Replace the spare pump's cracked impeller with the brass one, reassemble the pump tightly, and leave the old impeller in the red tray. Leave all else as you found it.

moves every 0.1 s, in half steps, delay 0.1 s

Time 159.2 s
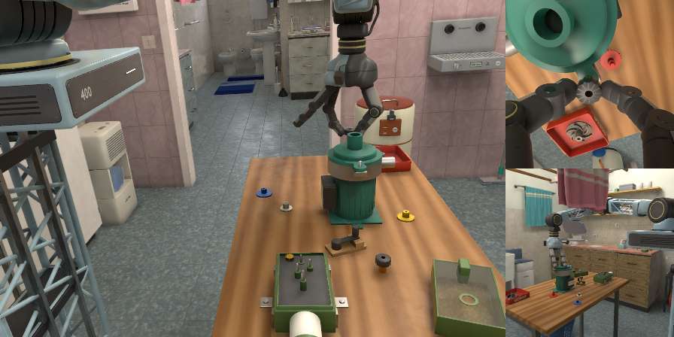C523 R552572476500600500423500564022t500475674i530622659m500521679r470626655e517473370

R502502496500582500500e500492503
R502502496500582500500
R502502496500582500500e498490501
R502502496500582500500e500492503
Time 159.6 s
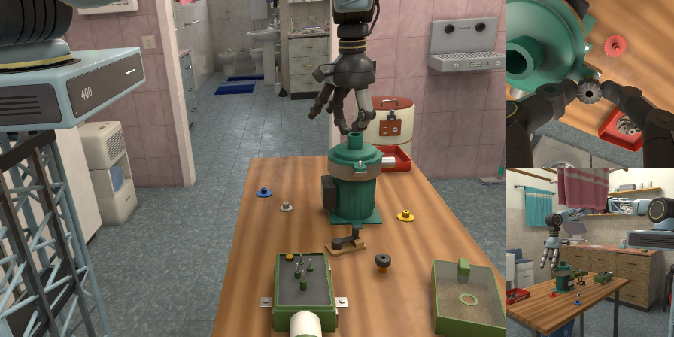C523 R552572476500600501474499596022t500475674i530622659m500521679r470626655e517470371

R502502496498582501500e500492503
R500502494498582501500
R500502494499582498500e500488506
R499502496499582498500
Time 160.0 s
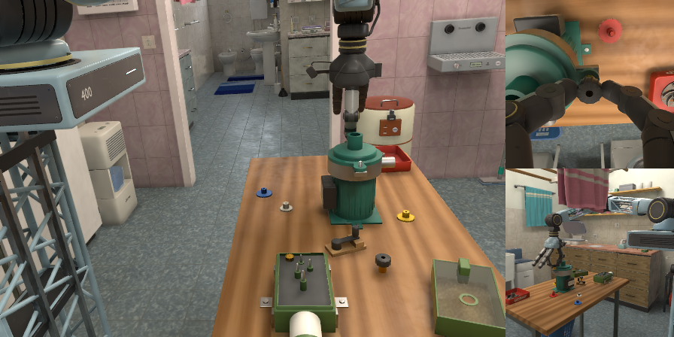C523 R552572476500600500533500594022t500475673i530622659m500521679r470626655e517468372

R499504496500582500500e498490501
R499504496498582501500
R498502494498582501500e500488506
R498502494500582500500
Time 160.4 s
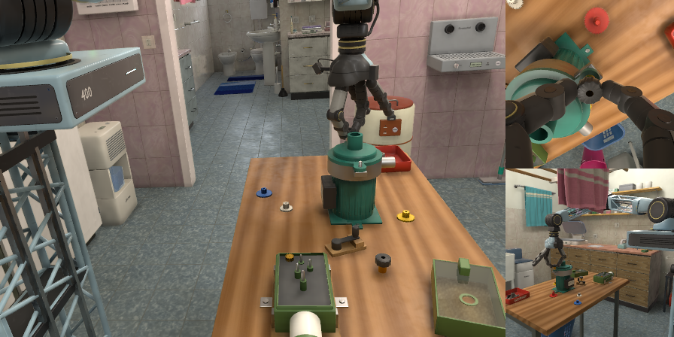C523 R553572476500600500577500564022t500476673i530622659m500521679r470626655e516465373

R498502494500582500500e498490501
R498502494498580501500
R496504495500580503500e500490506
R496502495500582500500
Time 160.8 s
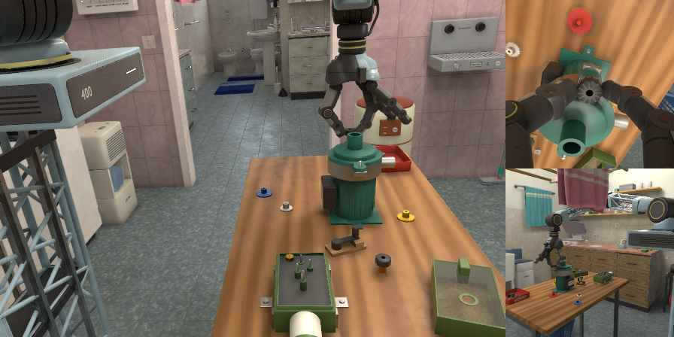C523 R553572476500600500600500510022t500476673i530622659m500521679r470626655e516462374

R496502495500582500500e498486507
R496504498498582501500
R497502497500582503500e499486508
R496502498501582502500e498486504
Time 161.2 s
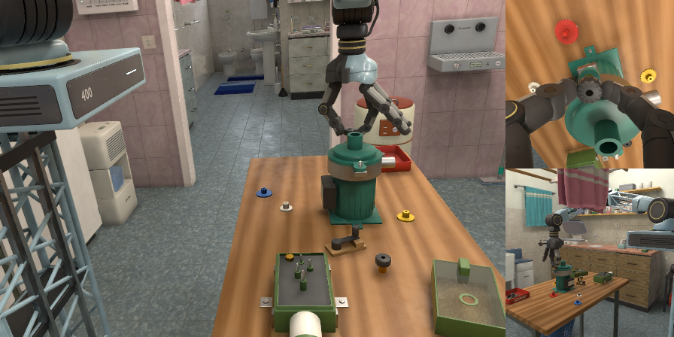C523 R553572476500600500583500444022t500475673i530622659m500521679r470626655e516457376

R496502498500582500500
R496502498500582500500e498482510
R497502500500582500500
R497502500501582502500e498484510
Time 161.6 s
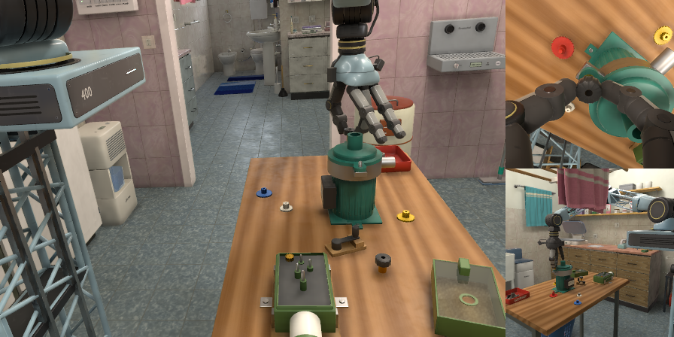C523 R553572476501600500536500407022t500475674i530622659m500520679r470626655e515453378

R497502500501580502500e499486511
R497502500500562500500
R497502500500532500500
hold
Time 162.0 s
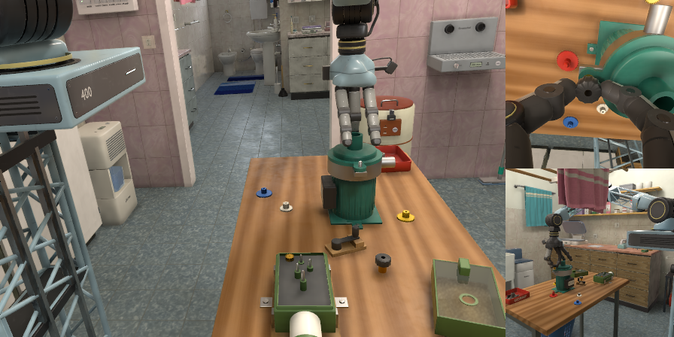C523 R552572476501600500495500400022t500475674i530622659m500520679r470626655e515450380

hold
Rt500505499i500503497m500490497
Rt500502499i500501499m500496499
R497502500500498500500t500499500i500501500m500501500
R497502500500494500500
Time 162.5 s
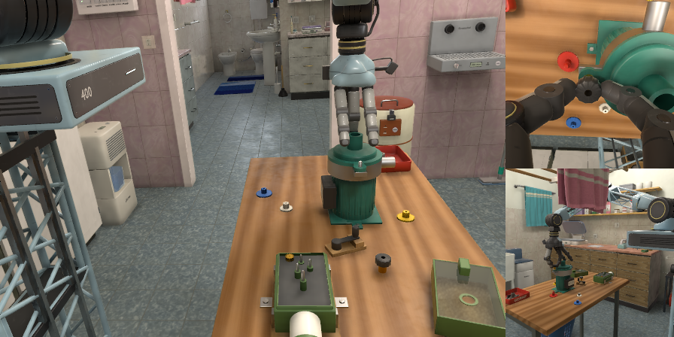C523 R552572476500600500493500400023t500474674i530621660m500521679r470626655e515450381

R498502501500482500500t500499500i500501499m500501500e502512493
R500500500501468502500t500499500i500500501
R500500500501446502500t500497500i500498502m500502500e502520487
R500498500500428500500t500496500i500500501m500504499
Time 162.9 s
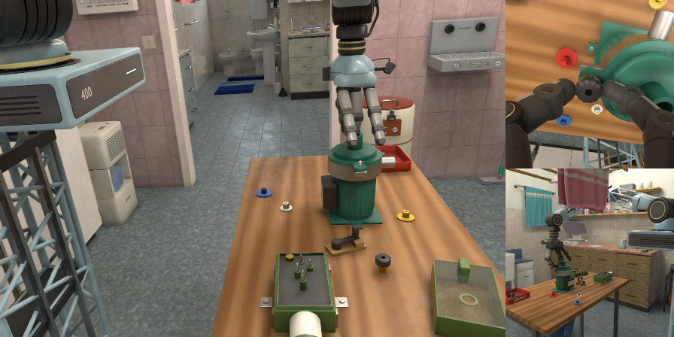C523 R552573476500600500518500402027t500472674i530622659m500523679r470626655e515453379

R500498500500420500500e502518490
R500496500500418500500t500499500i500502498e502522487
R500498500500418500500t500498501i500503498m500503500r500499501
R500498500500418500500i500503498m500503500e502518490
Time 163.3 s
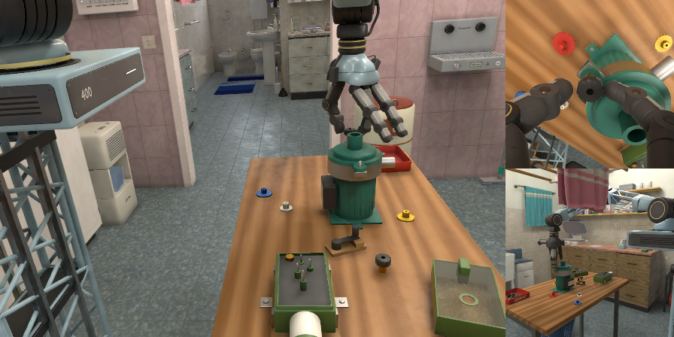C523 R552572476500600500571500430034t500469674i530623658m500526678r470626655e516456377

R500498500500420500500t500499502
R500498500500420500500r500499501e501520489
R500498500500420500500t500501501
R500500500500418500500e501520489
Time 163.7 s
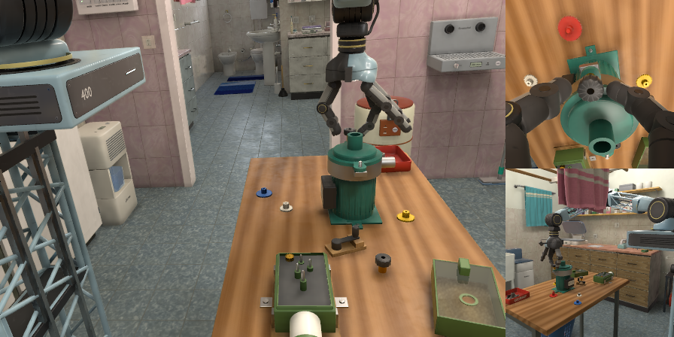C523 R552572476500600500597500476037t500468676i530624658m500529678r470625656e516459375

R500498500500418500500
R500498500500420500500e502518493
R500498500500420500500
R500500500500418500500e502520493
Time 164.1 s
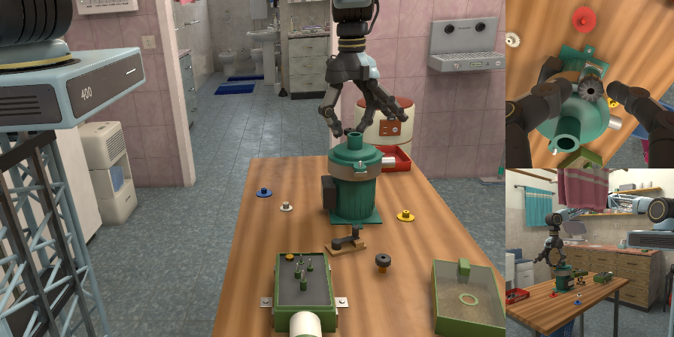C523 R552571476500600500590500543036t500469676i530624657m500529678r470625656e516463373

R500498500500418500500
R500500500500420500500e502516496
R500500500500420500500
R500500500500420500500e500516494
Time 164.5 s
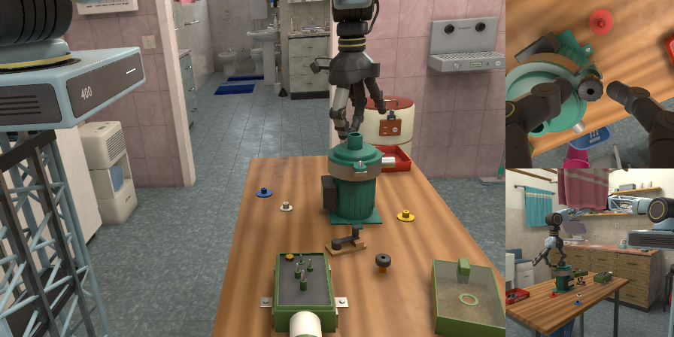C523 R552571476500600500549500587036t500469676i530624657m500529678r470625656e516467372

R500498500500418500500
R500500500500418500500e500514494
R500500500500420500500e502516496
R500500500500420500500
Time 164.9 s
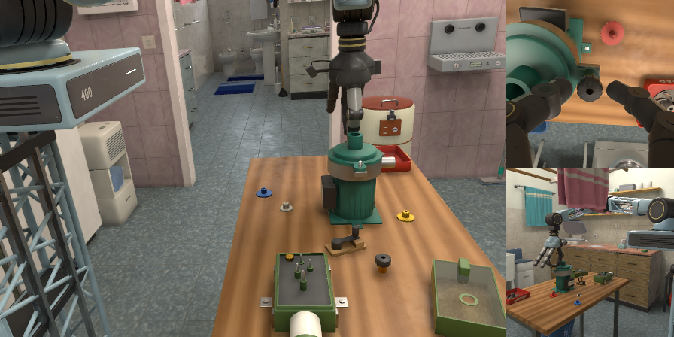C523 R552571476500600500490500599036t500469676i530624657m500529678r470625656e517470371

R502500499500420500500e500508497
R500500500500418500500e502514499
R500500500500418500500e502514499
R500500500500420500500e502512499
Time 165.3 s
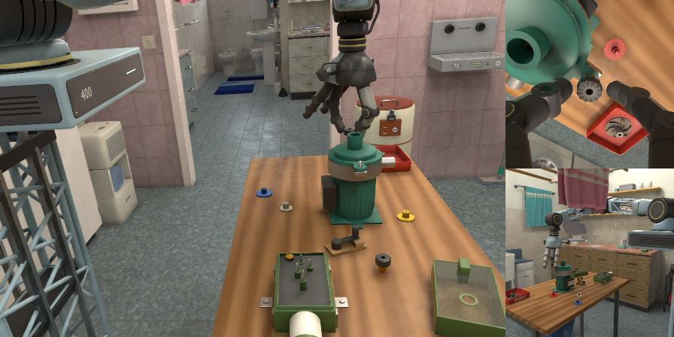C523 R552571476500600500434500575036t500469676i530624657m500529678r470625656e517472370

R500500500500420500500e502512499
R500502500500418500500
R500502500500418500500e500510497
R498500501500420500500
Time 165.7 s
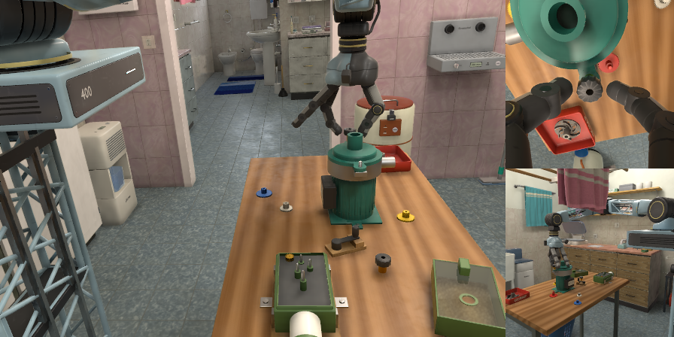C523 R553571476500600500405500531036t500469676i530624657m500529678r470625656e517473370

R500500500500420500500e500512497
R501502502500420500500
R500502500500420500500e500510497
R500500500502418499500e500512497
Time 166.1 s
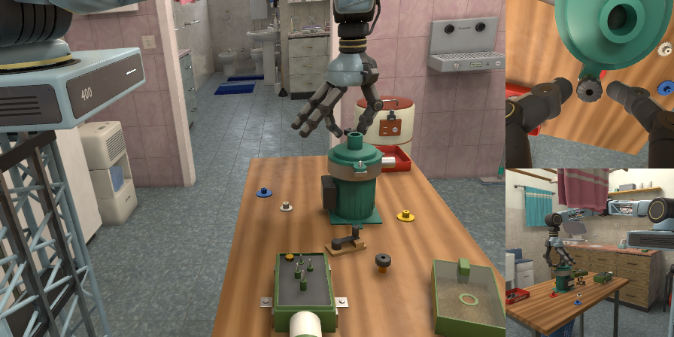C523 R553572476500600500406499465036t500469676i530624657m500529678r470625657e517476369

R500502500502418499500
R500502500500420500500e501506502
R500500503500420500500e501508502
R498500501500424500500e501510502
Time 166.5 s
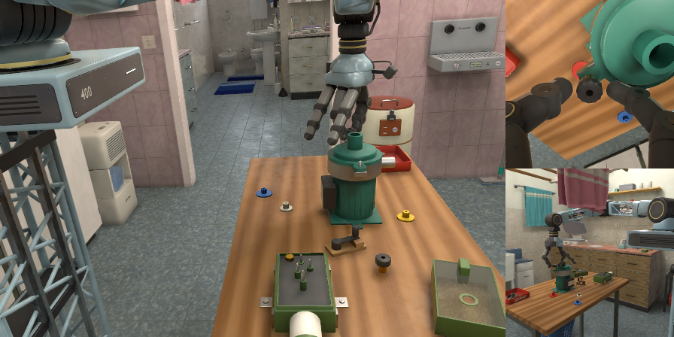C523 R553572476500600500438500422036t500469676i530624657m500529678r470625657e517477369

R499500498500452500500
hold
hold
hold
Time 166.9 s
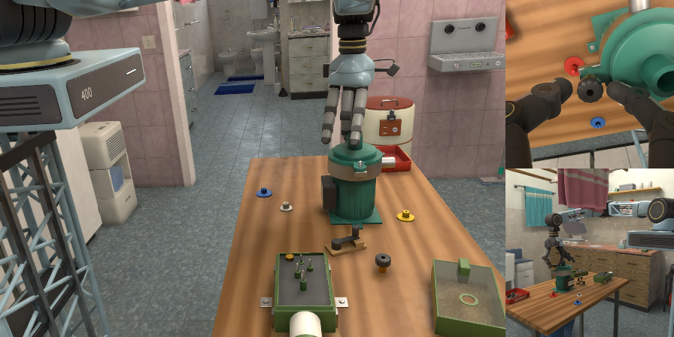C523 R553572476500600500463500407036t500469676i530624657m500529678r470625657e517479369

R500500500t500508500i500502498m500490500r500501499
hold
hold
Rm500493499
Rt500505500m500490498
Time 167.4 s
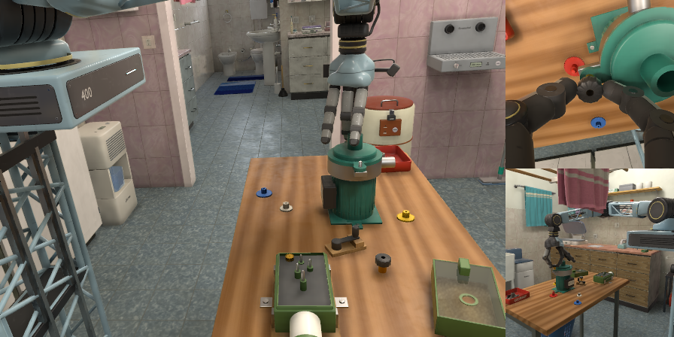C523 R553572476500600500462500407024t500475676i530626656m500523679r470626656e517478369

Rt500507499m500486496
Rt500508499m500483495
Rt500510498m500481493
Rt500511497m500479492
Rt500512496m500477491
hold
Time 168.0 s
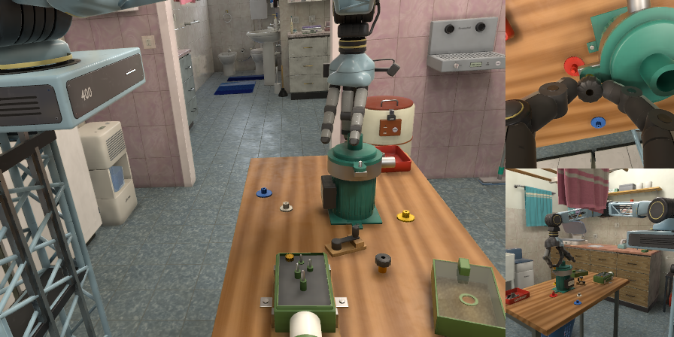C523 R553572476500600500462500407022t500476677i530626656m500521679r470626656e517478369

hold
R500502500500534500500e500498500
R500502500500568500500e500498500
R500500500500582500500
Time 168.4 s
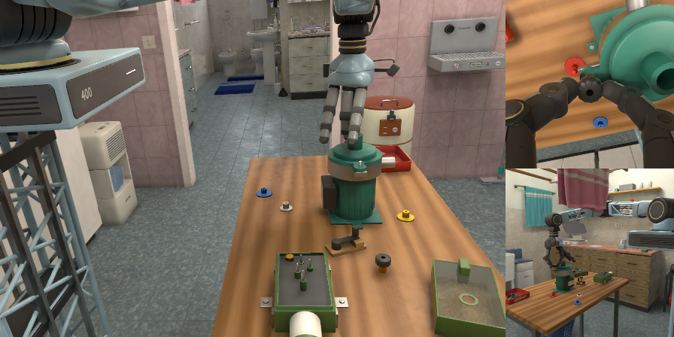C523 R553572476500600500454500411022t500476677i530626656m500521679r470626656e517478369

R500500500500584500500e501496504
R500502500500584500500t500501499m500496499
R500502500500584500500t500502498m500494498e501496504
R500500500500582500500t500504497m500492496e501496504
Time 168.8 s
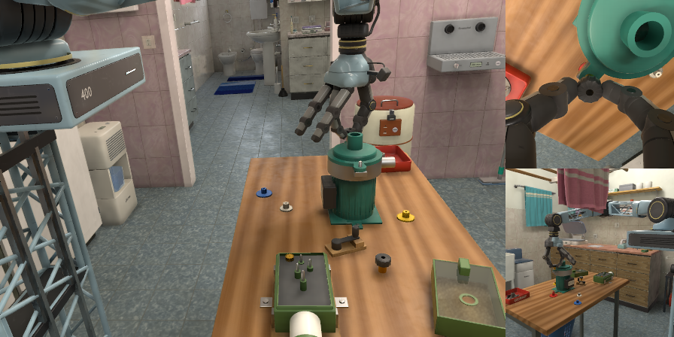C523 R553572476500600500411500455022t500476677i530626656m500521679r470626656e517477369

R501502502500582500500t500506496m500489495e501496504
R500500500500584500500t500508496m500487494e500490503
R500500500500584500500t500510497m500484494e500490503
R500500500500582500500e500490503
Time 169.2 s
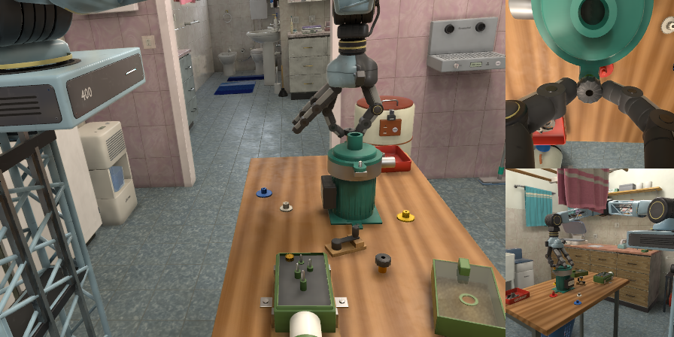C523 R552572476500600500401500516023t500475675i530626656m500521678r470626656e517475370

R502498499500582500500e500492503
R500498500500584500500e500492503
R500498500500584500500t500503501m500496501e500492503
R500500500500582500500t500504501m500494500
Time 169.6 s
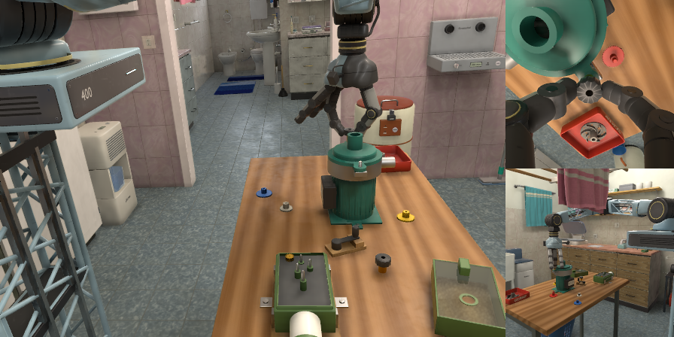C523 R553572476500600500430500571022t500476675i530626656m500521678r470626656e517473370

R500500500500582500500t500506501m500491500e500490503
R500500500500584500500t500509500m500488498e501494504
R499502498500584500500t500511498m500486496
R499504498500582500500t500512496m500484494e500492503
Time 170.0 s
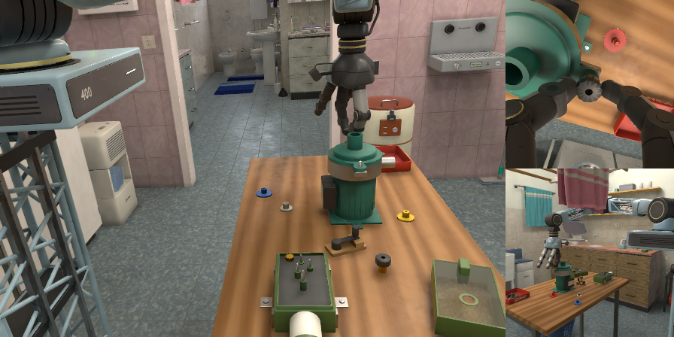C523 R553572476500600500493500600022t500475678i530626656m500521680r470626656e517470371

R500504500500582500500
R500504500500584500500t500502496m500495496e500494503
R498502501500584500500t500503494
R500502500501582502500t500504493m500495496e500494503
